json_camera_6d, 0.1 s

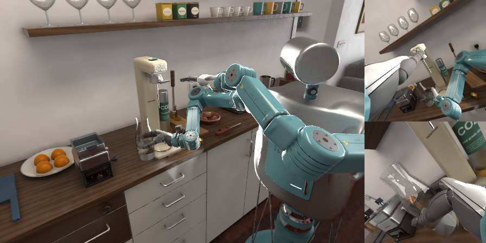R -178 90 1028, -90 30 -31, -41 -38 83, 72, tips 14 3 126, 20 92 127, 3 88 125. L 80 -89 860, -12 57 81, 72 62 -33, 29, tips 57 -104 75, 26 -141 100, 4 -153 102. Camera 630, -4 -90 -43
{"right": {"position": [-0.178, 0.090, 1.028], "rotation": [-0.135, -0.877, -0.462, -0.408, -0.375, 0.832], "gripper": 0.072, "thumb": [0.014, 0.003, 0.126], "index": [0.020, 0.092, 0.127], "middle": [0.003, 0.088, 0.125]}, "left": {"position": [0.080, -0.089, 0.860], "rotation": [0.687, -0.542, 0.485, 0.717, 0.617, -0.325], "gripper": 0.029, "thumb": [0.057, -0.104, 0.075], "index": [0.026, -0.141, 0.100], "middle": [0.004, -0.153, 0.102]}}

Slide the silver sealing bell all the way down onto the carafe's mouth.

{"right": {"position": [-0.165, 0.086, 1.036], "rotation": [-0.140, -0.883, -0.448, -0.266, -0.402, 0.876], "gripper": 0.057, "thumb": [0.018, 0.031, 0.125], "index": [0.020, 0.079, 0.129], "middle": [0.004, 0.072, 0.123]}, "left": {"position": [0.080, -0.089, 0.860], "rotation": [0.687, -0.542, 0.485, 0.717, 0.617, -0.325], "gripper": 0.028, "thumb": [0.055, -0.104, 0.075], "index": [0.026, -0.144, 0.097], "middle": [0.004, -0.153, 0.102]}}
